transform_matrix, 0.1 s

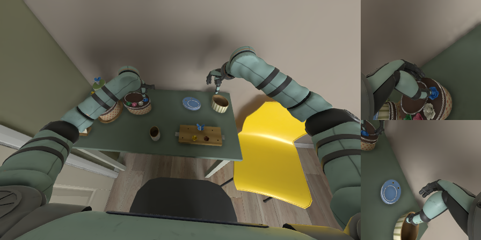R 579 -116 173, 1 0 -100, 91 43 1, 60, tips 13 3 105, 18 75 105, 3 76 105. L 583 234 99, 0 -1 -100, -97 -24 0, 31, tips 13 -18 104, 20 -61 105, 5 -62 105. Base. Head 4 51. Camera 120 3 570, 55 5 -84, 7 -100 -1
right matrix: -0.425 0.905 0.008 0.579 0.905 0.425 -0.001 -0.116 -0.004 0.007 -1.000 0.173; gripper: 0.060; thumb: 0.013 0.003 0.105; index: 0.018 0.075 0.105; middle: 0.003 0.076 0.105
left matrix: 0.239 -0.971 -0.003 0.583 -0.971 -0.239 -0.006 0.234 0.005 0.005 -1.000 0.099; gripper: 0.031; thumb: 0.013 -0.018 0.104; index: 0.020 -0.061 0.105; middle: 0.005 -0.062 0.105
base: 0.000 0.000 0.000
head: 0.069 0.882

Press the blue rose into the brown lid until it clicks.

right matrix: -0.425 0.905 0.006 0.582 0.905 0.425 -0.002 -0.115 -0.005 0.004 -1.000 0.172; gripper: 0.061; thumb: 0.014 0.003 0.105; index: 0.017 0.075 0.105; middle: 0.004 0.075 0.105
left matrix: 0.241 -0.971 0.003 0.584 -0.971 -0.241 0.001 0.235 0.000 -0.003 -1.000 0.086; gripper: 0.032; thumb: 0.013 -0.017 0.105
base: 0.000 0.000 -0.001
